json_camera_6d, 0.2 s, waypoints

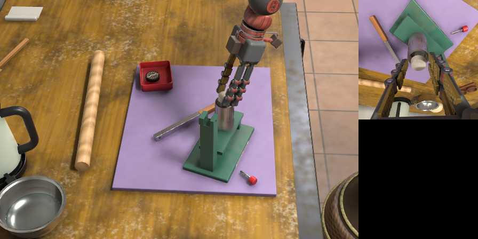R 124 -70 1561, -28 78 56, 37 63 -68, 44. Camera 1224, -3 -73 -69
{"arm": {"position": [0.124, -0.070, 1.561], "rotation": [0.883, -0.015, 0.468, 0.372, 0.629, -0.682], "gripper": 0.044}}

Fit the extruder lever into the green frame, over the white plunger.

{"arm": {"position": [0.123, -0.081, 1.551], "rotation": [0.887, -0.011, 0.462, 0.364, 0.632, -0.684], "gripper": 0.044}}
